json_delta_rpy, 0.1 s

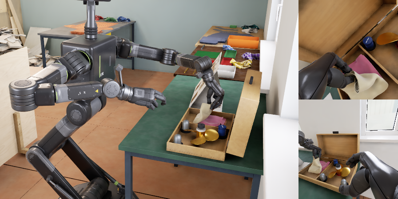R 401 -220 1041, 18 71 -68, 97 0 26, 60, tips 15 9 124, 24 84 125, 6 84 125, -10 40 66, -21 39 59. L 604 143 912, -17 2 -98, -97 15 17, 0, tips 15 -35 126, 24 -49 125, 7 -52 127, -10 -43 56, -22 -42 51. Base. Camera 773 -1472 1556, -28 89 -36, 95 31 2

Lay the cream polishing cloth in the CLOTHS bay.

{"right": {"grip": 0.62}, "left": {"position": {"x": 1.8, "y": -0.1, "z": -1.2}, "rotation": {"roll": 0.1, "pitch": 1.2, "yaw": 0.1}}}
